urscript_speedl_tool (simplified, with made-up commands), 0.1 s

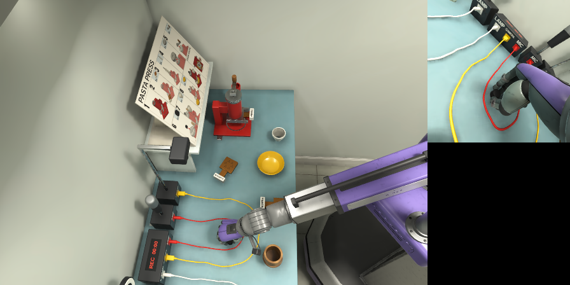R -80 1195 290, 0 100 0, -100 0 2, 15, tips 16 32 121, 23 63 122, 6 61 123, -8 31 75, -17 31 67. Base. Camera 1992, -10 85 52, 99 12 0

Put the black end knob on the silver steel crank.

speedl(in_tool([-0.032, 0.004, -0.086, 0.00, 0.00, 0.00]), a=5)
rq_move(255)
set_thumb([0.000, 0.000, 0.000])
set_index([0.000, 0.000, 0.000])
set_middle([0.000, 0.000, 0.000])
set_ring([0.000, 0.000, 0.000])
set_little([-0.005, -0.005, -0.011])
set_base([0.000, 0.000, 0.00])
